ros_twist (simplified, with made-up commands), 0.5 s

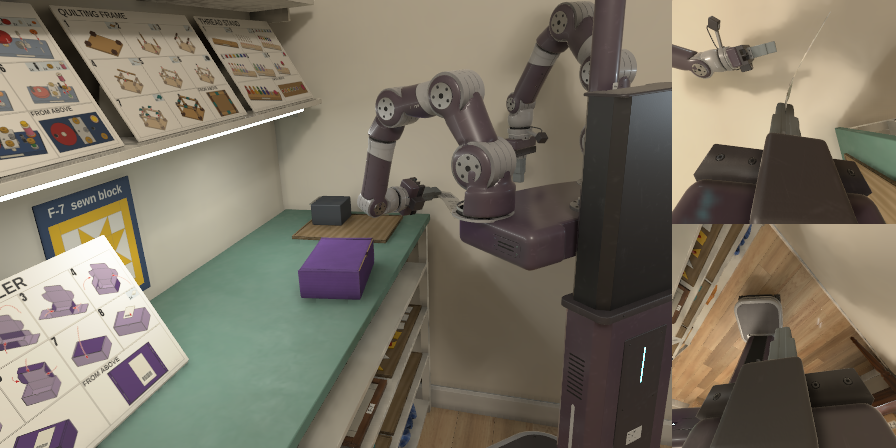R 379 -216 174, 0 -1 -100, 15 -99 0, 0. L 411 65 172, 14 -99 -8, 38 12 -92, 0. Base. Camera -772 895 561, 87 -38 -31, -42 -90 -8

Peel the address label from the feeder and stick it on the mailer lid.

right_twist: {linear: {x: -0.001, y: 0.000, z: 0.000}, angular: {x: 0.00, y: 0.00, z: 0.00}}
right_gripper: {position: 0.000}
left_twist: {linear: {x: -0.001, y: 0.000, z: 0.000}, angular: {x: 0.00, y: 0.00, z: 0.00}}
left_gripper: {position: 0.000}
cmd_vel: {linear: {x: 0.024, y: 0.013}, angular: {z: 0.185}}
